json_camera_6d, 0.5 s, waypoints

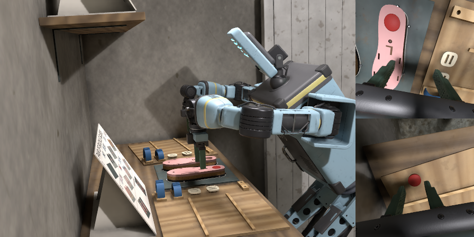R 68 62 2203, 6 98 19, 22 17 -96, 41. L 85 164 1554, 7 98 20, 16 18 -97, 82. Base. Camera 559, -6 -98 -19
{"right": {"position": [0.068, 0.062, 2.203], "rotation": [0.973, -0.100, 0.207, 0.222, 0.173, -0.959], "gripper": 0.041}, "left": {"position": [0.085, 0.164, 1.554], "rotation": [0.986, -0.094, 0.140, 0.155, 0.185, -0.970], "gripper": 0.082}, "base": [0.000, 0.000, 0.000]}

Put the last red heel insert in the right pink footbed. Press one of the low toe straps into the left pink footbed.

{"right": {"position": [0.067, 0.062, 2.203], "rotation": [0.973, -0.100, 0.207, 0.222, 0.174, -0.959], "gripper": 0.041}, "left": {"position": [-0.007, 0.200, 1.448], "rotation": [0.986, -0.091, 0.141, 0.155, 0.182, -0.971], "gripper": 0.082}, "base": [0.000, 0.000, 0.000]}
